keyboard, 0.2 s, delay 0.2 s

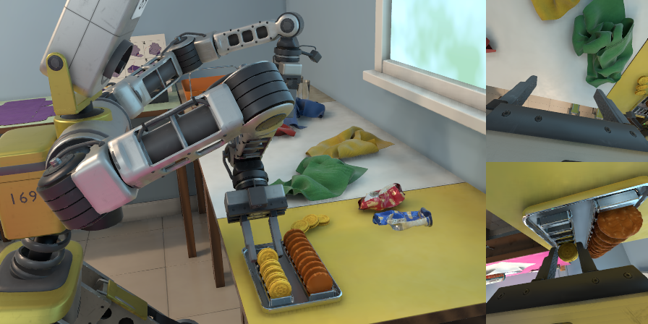R 7 476 800, 14 70 -70, 98 0 19, 37. L 79 333 1282, -14 99 -3, 21 0 -98, 110. Base. Camera 514, -3 35 94, 100 7 0

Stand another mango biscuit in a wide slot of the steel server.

R> z11
